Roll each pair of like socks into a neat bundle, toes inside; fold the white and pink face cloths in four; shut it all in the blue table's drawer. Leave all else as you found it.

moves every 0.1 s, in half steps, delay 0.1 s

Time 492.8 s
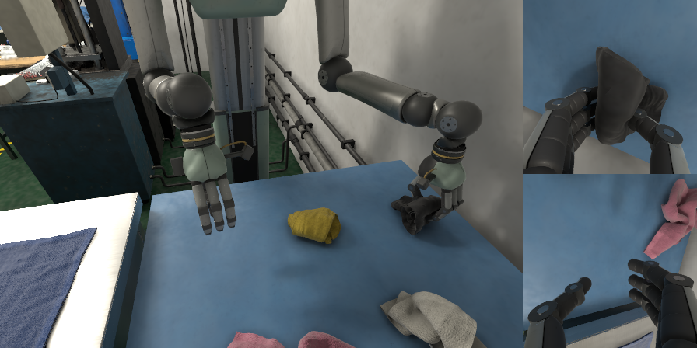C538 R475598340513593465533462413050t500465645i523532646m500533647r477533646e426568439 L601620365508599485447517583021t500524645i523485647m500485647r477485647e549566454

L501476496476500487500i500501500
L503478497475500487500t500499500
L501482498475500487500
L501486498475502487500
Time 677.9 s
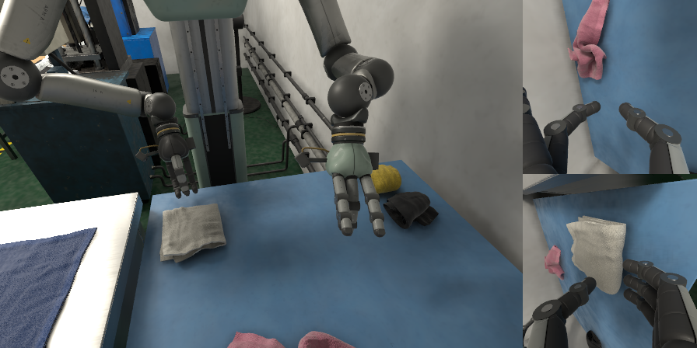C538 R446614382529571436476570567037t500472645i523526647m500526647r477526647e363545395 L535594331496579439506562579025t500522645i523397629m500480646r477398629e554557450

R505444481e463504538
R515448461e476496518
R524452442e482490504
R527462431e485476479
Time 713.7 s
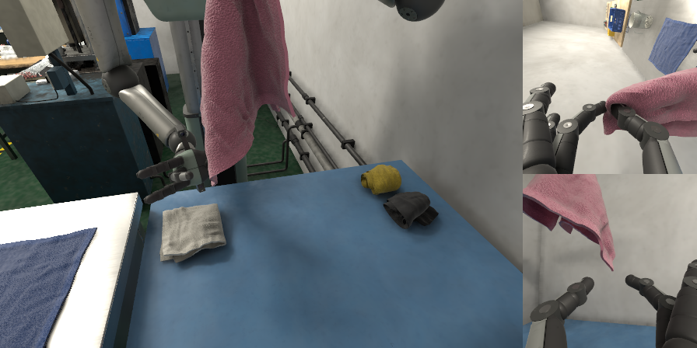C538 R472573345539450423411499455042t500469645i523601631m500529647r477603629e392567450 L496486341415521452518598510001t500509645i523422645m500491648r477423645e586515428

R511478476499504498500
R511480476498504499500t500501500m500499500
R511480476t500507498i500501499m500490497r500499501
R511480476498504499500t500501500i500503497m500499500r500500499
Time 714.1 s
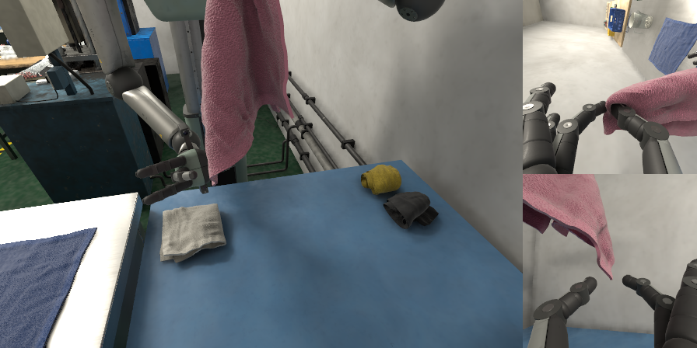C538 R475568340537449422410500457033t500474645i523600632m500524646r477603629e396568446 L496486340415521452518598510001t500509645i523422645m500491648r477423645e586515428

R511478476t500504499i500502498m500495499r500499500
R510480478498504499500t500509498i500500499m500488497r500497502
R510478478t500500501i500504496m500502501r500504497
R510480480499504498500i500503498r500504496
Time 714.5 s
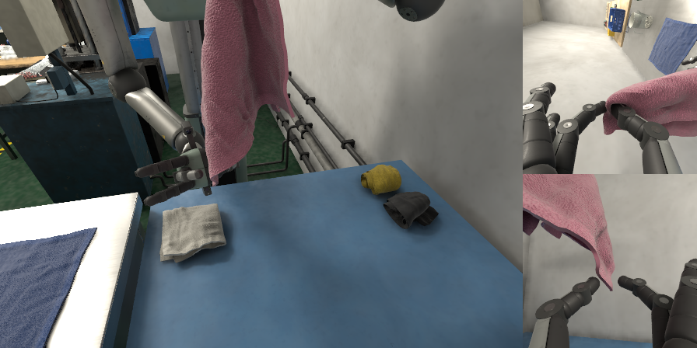C538 R478564334534448422408499460017t500480644i523597634m500515644r477597634e400568443 L496486340415521452518598510001t500509645i523422645m500491648r477423645e586515428

R504488486i500505495r500504497
Ri500504496r500504496
R497498503
Rt500499500r500502498
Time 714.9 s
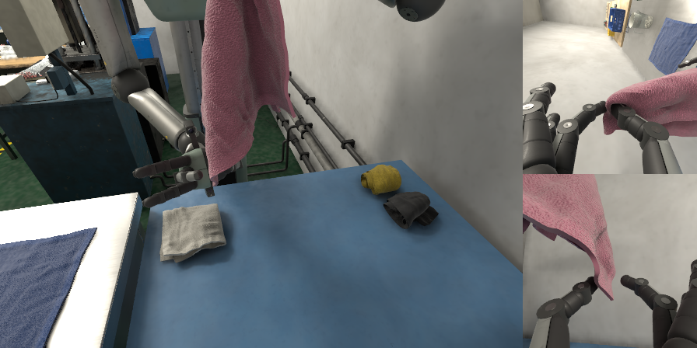C538 R478563332533447422408500461029t500476645i523602630m500522647r477601630e402568441 L496486340415521452518598510001t500509645i523422645m500491648r477423645e586515428

Rr500501499
hold
hold
hold
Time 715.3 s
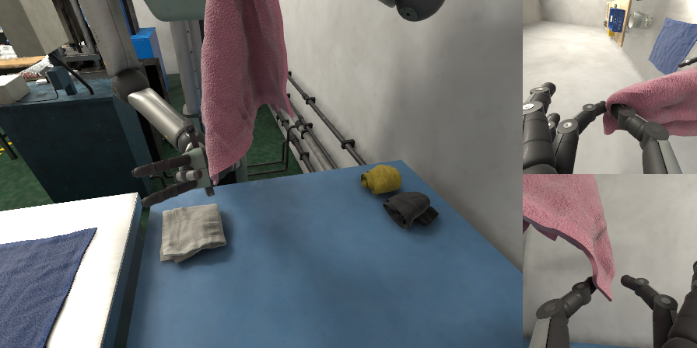C538 R478563332533447422408500461030t500475645i523602629m500523647r477602629e402568442 L496486340415521452518598510001t500509645i523422645m500491648r477423645e586515428

R498498501
hold
hold
hold
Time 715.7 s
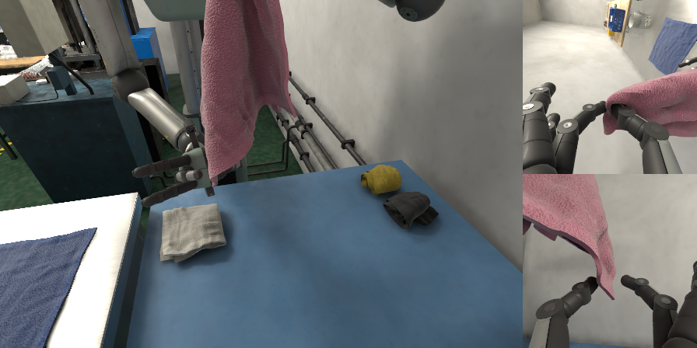C538 R478563332533447422408500461030t500475645i523602629m500523647r477602629e402568442 L496486340415521452518598510001t500509645i523422645m500491648r477423645e586515428

hold
hold
hold
hold
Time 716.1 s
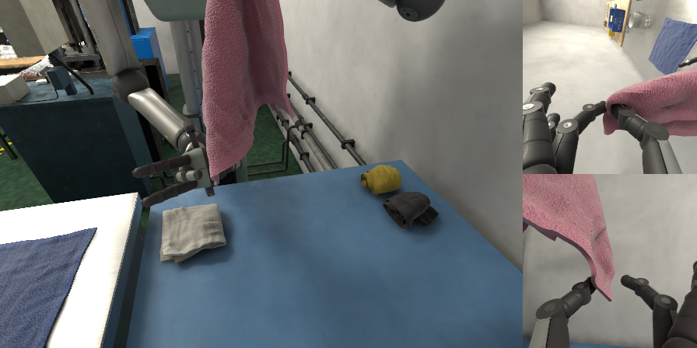C538 R479563332533447422408500461030t500475645i523602629m500523647r477602629e402568442 L496486340415521452518598510001t500509645i523422645m500491648r477423645e586515428

hold
hold
hold
hold
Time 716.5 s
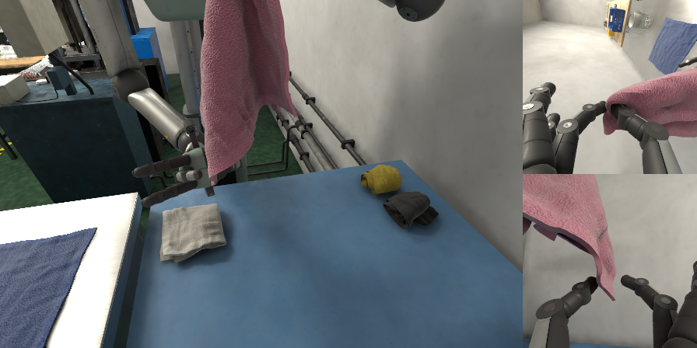C538 R479563332533447422408500461030t500475645i523602629m500523647r477602629e402568442 L496486340415521452518598510001t500509645i523422645m500491648r477423645e586515428

hold
hold
hold
hold
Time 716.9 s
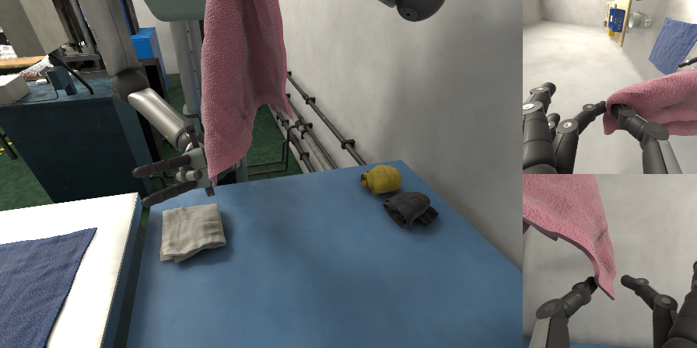C538 R479563332533447422408500461030t500475645i523602629m500523647r477602629e402568442 L496486340415521452518598510001t500509645i523422645m500491648r477423645e586515428

hold
hold
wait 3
R499498502t500503500m500497500
Rt500505500m500495500
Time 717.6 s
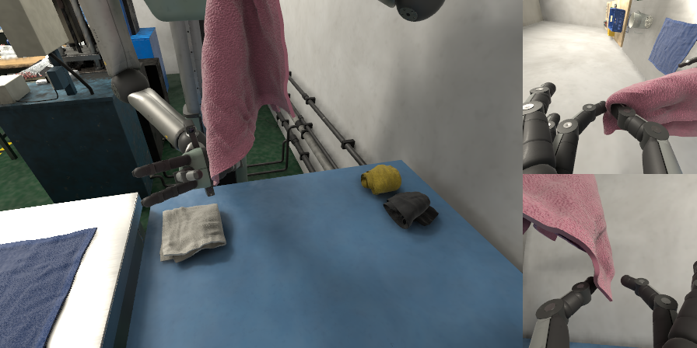C538 R479563332533447422408500461029t500476645i523602629m500522647r477602629e402568441 L496486340415521452518598510001t500509645i523422645m500491648r477423645e586515428

R499498502t500505500m500495500
Rt500505500m500495500
Rt500505500m500495500
Rt500505500m500495500
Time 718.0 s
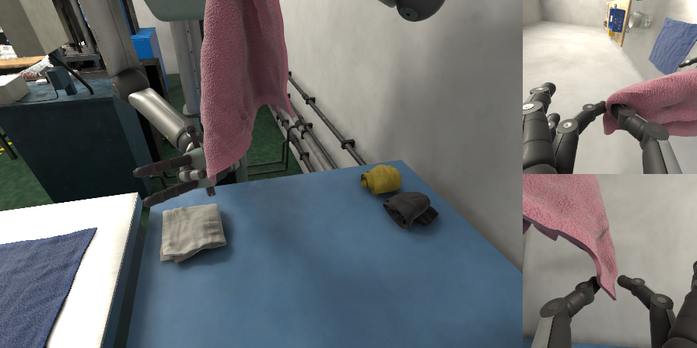C538 R479563332533447422408500461018t500481645i523602629m500516647r477602629e402568441 L496486340415521452518598510001t500509645i523422645m500491648r477423645e586515428

Rt500505500m500495500
Rt500505500m500495500
Rt500505500m500495500
Rt500505500m500495500
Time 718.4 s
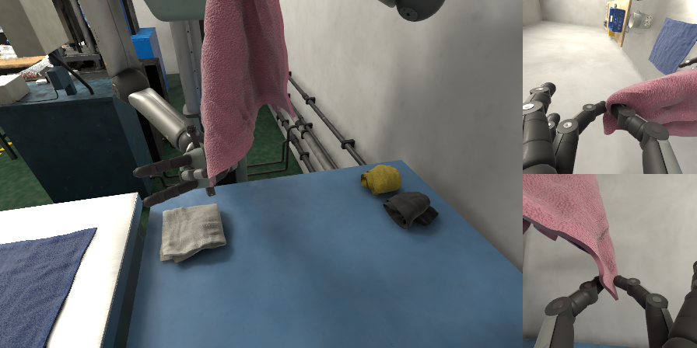C538 R479563332533447422408500461007t500487645i523602629m500511647r477602629e402568441 L496486340415521452518598510001t500509645i523422645m500491648r477423645e586515428

Rt500505500m500495500
Rt500505500m500494500
Rt500506500m500494500
Rt500507499m500493499
Rt500506497m500491496
Rt500516492i500497503m500477488r500496504
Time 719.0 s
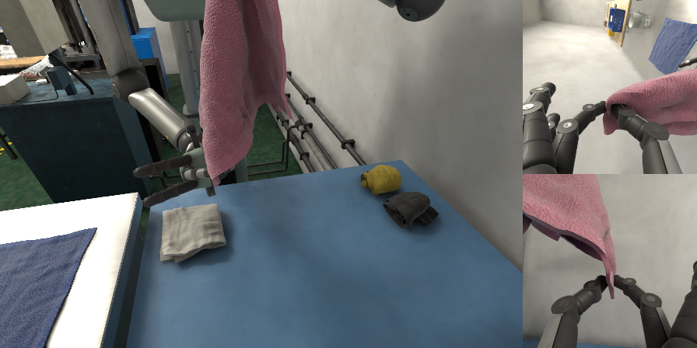C538 R479563332533447422408500461002t500489647i523602629m500509649r477602629e402568441 L496486340415521452518598510001t500509645i523422645m500491648r477423645e586515428

Rt500525486i500495504m500465478r500494505
Rt500528484i500494505m500461474r500494505
Ri500494505r500494505
Ri500494505r500494505
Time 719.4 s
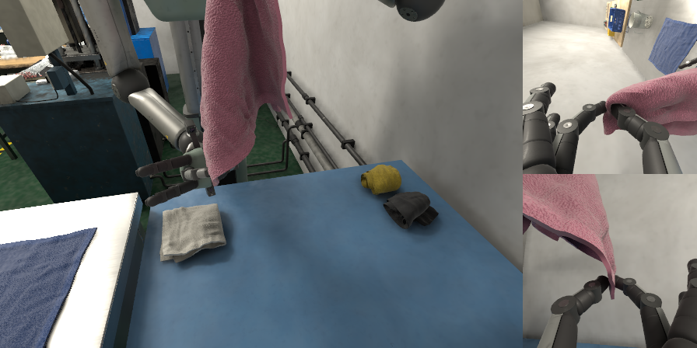C538 R479563332533447422408500461000t500490646i523597634m500508648r477597634e402568441 L496486340415521452518598510001t500509645i523422645m500491648r477423645e586515428

Ri500493505r500493505
Ri500493505
Ri500493504
Ri500493504r500495503
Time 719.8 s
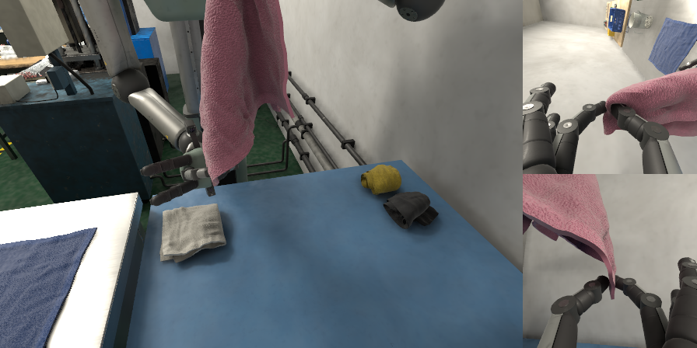C538 R479563332533447422408500461000t500490646i523589639m500508648r477589639e402568441 L496486340415521452518598510001t500509645i523422645m500491648r477423645e586515428

Ri500493504r500494503
Ri500493504
Ri500494503r500496502
Rr500495502
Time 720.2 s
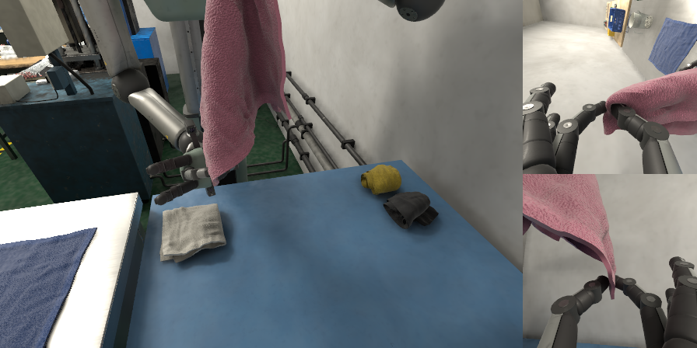C538 R479563332533447422408500461000t500490646i523581644m500508648r477584642e402568441 L496486340415521452518598510001t500509645i523422645m500491648r477423645e586515428

R496492501501502504500i500497501r500495502 L501506504500498500500
R487480501504504516500i500498501 L511524505500492500500
R483470502506506524500r500497501 L519536507500488500500
R481466503505506526500e443498495 L520540510500488500500
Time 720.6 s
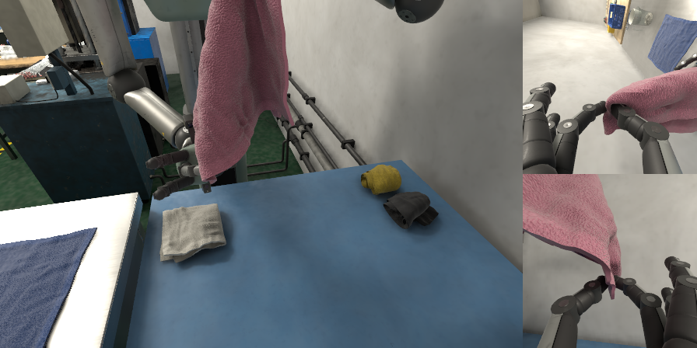C538 R477559332536453420407491463000t500490646i523578645m500508648r477579644e396568442 L499491341417521448518598512001t500509645i523422645m500491648r477423645e587518433

R481466501505508526500e448496492 L520540510501488498500
R481466501505508526500 L521542506501486498500e512508547
R481466501505508526500 L523542506500486500500
R481466501505508526500 L523542506500486500500
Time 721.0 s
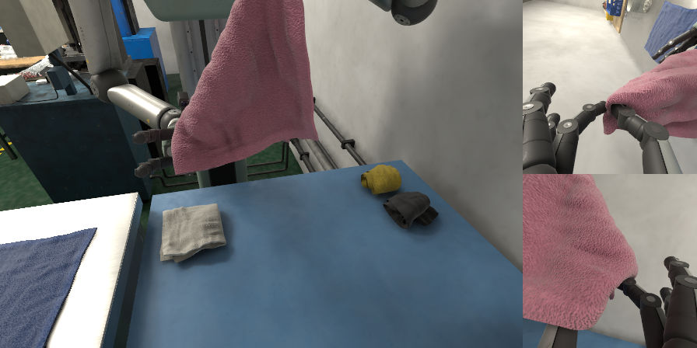C538 R474553332540464416409474468000t500490646i523578645m500508648r477578645e385567441 L505500342423522440517598514001t500509645i523422645m500491648r477423645e590520444

R483468502506506524500 L521540508501488498500
R481468501506506524500 L519540507501488498500
R483470502503506528500 L517536507500488500500
R485472502498506529500 L514530504500488500500
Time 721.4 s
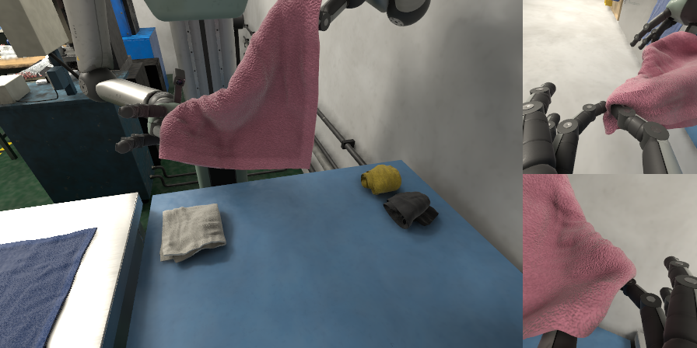C538 R471546332542475413414457471000t500490646i523578645m500508648r477578645e379566441 L510509343429522433516598515001t500509645i523422645m500491648r477423645e591522453

R488474505496504530500 L508526502501490498500
R488474505495502532500 L508524502501490498500
R488474505497502532500 L507524504501490498500
R488474505498502531500 L507524504500490500500
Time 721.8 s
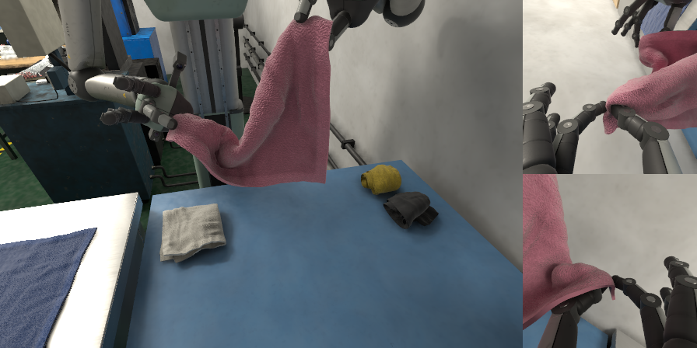C538 R468541333545483412426437475000t500490646i523578645m500508648r477578645e374564438 L512515343434523428516597517001t500509645i523422645m500491648r477423645e591524458

R490474506496502530500 L507524504500490500500
R490474506495502532500e483494479 L507524504500490500500
R488474505497502532500 L507524504501490498500
R489474503498502531500 L508526502501490498500
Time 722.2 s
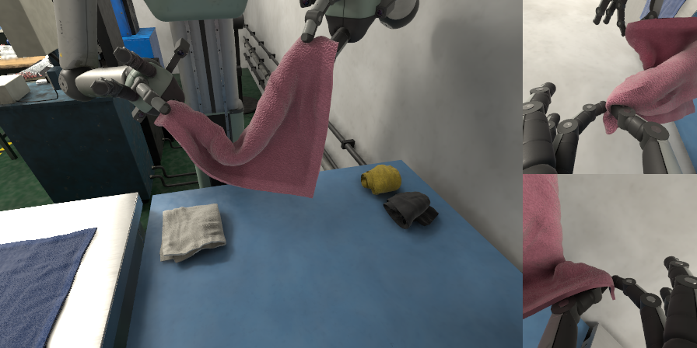C538 R467536333546492412443421478000t500490646i523578645m500507648r477578645e370563435 L515520343440524424514597519001t500509645i523422645m500491648r477423645e590526463

R491476504498502531500 L508524502500490500500
R490476506495502532500 L509524505500490500500
R492476506495502532500 L505524503500490500500
R497478505495498532500 L499526502500490500500
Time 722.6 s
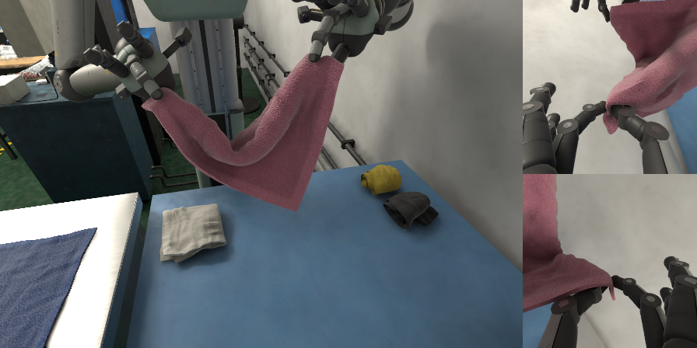C538 R465531334546500411463409481000t500490646i523578645m500507648r477578645e370562432 L517526343446524420513597520001t500509645i523422645m500491648r477423645e588528467

R499480504494496531500 L498526501500492500500
R499482504492496529500 L496524501501492498500
R501484504494496529500 L494526500501492498500
R503482505494494531500 L494526500500492500500
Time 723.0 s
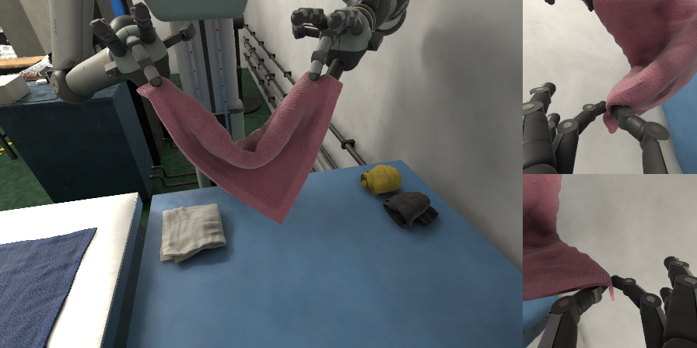C538 R466528334548507412485402485000t500490646i523578645m500507648r477578645e370562428 L517532342451524417512597521001t500509645i523422645m500491648r477423645e586532469

R503480505494494531500 L496526501500492500500
R501482504494496529500e506496471 L496524501500492500500
R501482504494496531500 L496524501500492500500
R501482504494494531500 L496524499500492500500
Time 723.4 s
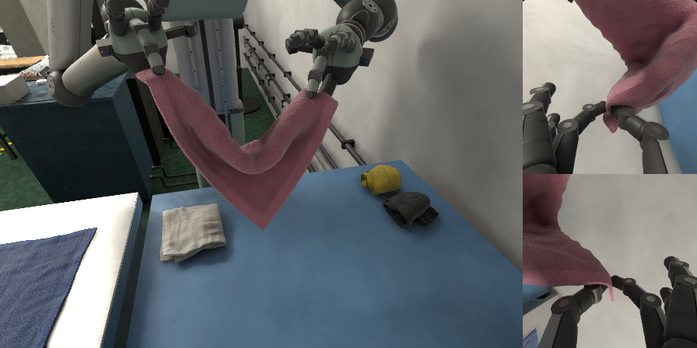C538 R466524335548514414510401490000t500490646i523578645m500507648r477578645e372561422 L516538342456524414511597522001t500509645i523422645m500491648r477423645e582537471

R503482505494494529500 L496524499500492500500
R501482504494496531500 L496524501500492500500
R501486504495496526500 L495520503498494499500
hold
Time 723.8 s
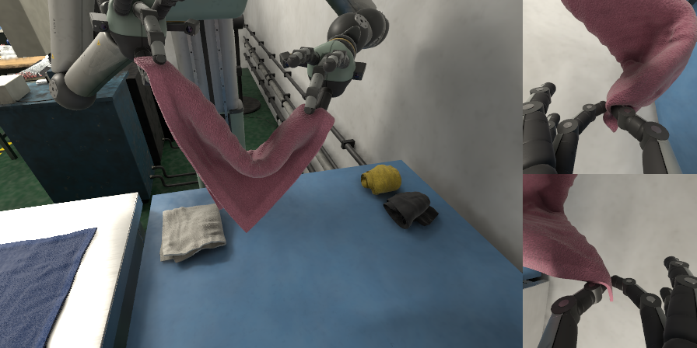C538 R467521335548520415531405495000t500490646i523578645m500507648r477578645e377562418 L516543342460524411510597522001t500509645i523422645m500491648r477423645e578541473

hold
R497498503
L498498501
hold
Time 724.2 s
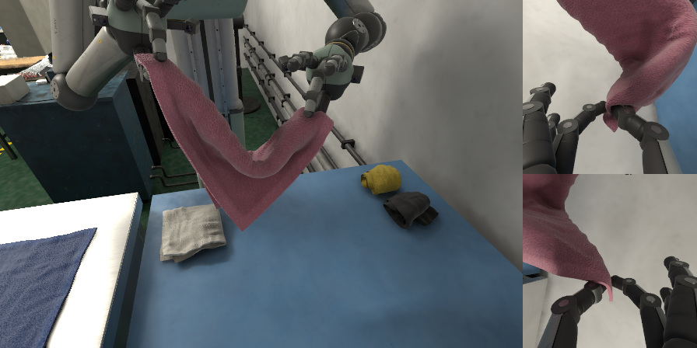C538 R467521336548521415532405495000t500490646i523578645m500507648r477578645e378562417 L516544342461524411510597522001t500509645i523422645m500491648r477423645e577541474

hold
hold
hold
hold
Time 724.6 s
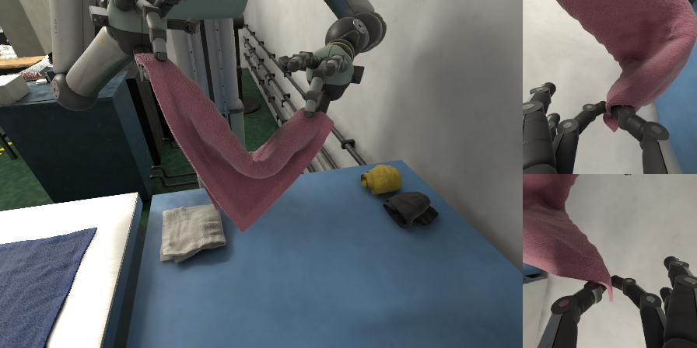C538 R467521336548521415532405495000t500490646i523578645m500507648r477578645e378562418 L516544342461524411510597522001t500509645i523422645m500491648r477423645e577541473

hold
hold
hold
hold
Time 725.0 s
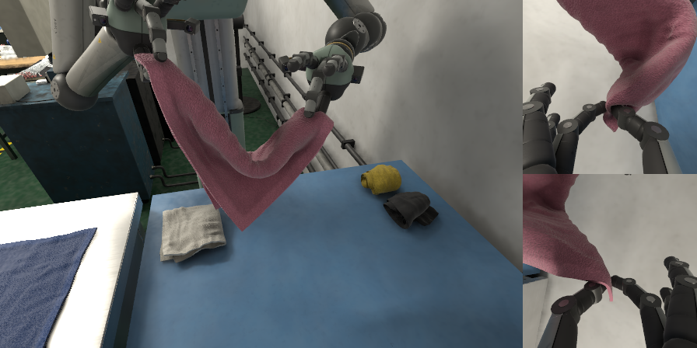C538 R467521336548521415532405495000t500490646i523578645m500507648r477578645e378562418 L516544342461524411510597522001t500509645i523422645m500491648r477423645e577541473

hold
hold
L496502501507500498500
L494504500512500495500t500482490i500496498m500532480r500496498
L494506500512500495500t500500497i500487493m500509493r500486492
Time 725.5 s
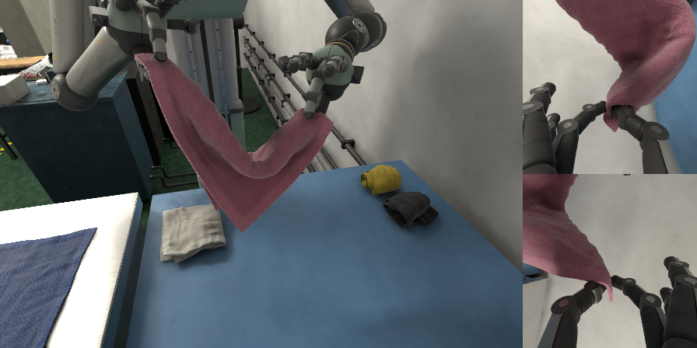C538 R467521336548521415532405495000t500490646i523578645m500507648r477578645e378562418 L516544341461527412511596525001t500509645i523422645m500491648r477423645e579540471

L497508503514500495500t500518500i500481489m500485498r500484491
L506512510518498496500t500523500i500483489m500478499r500481488
L512520518520496501500t500525500i500487491m500475499r500485490
L514526525519496507500t500514500i500492493m500485500r500491493
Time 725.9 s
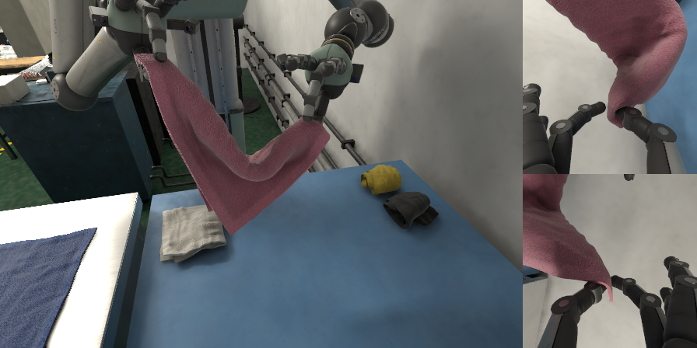C538 R467521335548521415532405495000t500490646i523578645m500507648r477578645e378562418 L516547342463538416513592536029t500524645i523404635m500477647r477404635e582537468

L511530528513498514500t500505500m500495500r500496496
L507532529507498519500m500501501
L502536530507498521500
L501536527504498522500i500498498r500498498
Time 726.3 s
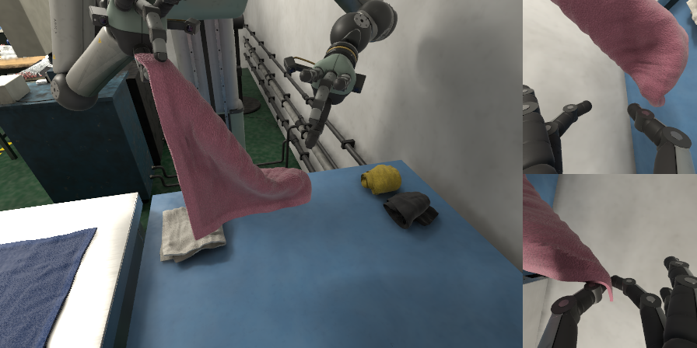C538 R467521336548521415532405495000t500490646i523578645m500507648r477578645e377562418 L519554348460541418502590544047t500533645i523402633m500468647r477402633e582535475

L501536527504498524500
L500536529504498524500i500498498r500498498
L500536529504498522500r500495495
L496536522504498524500i500498498
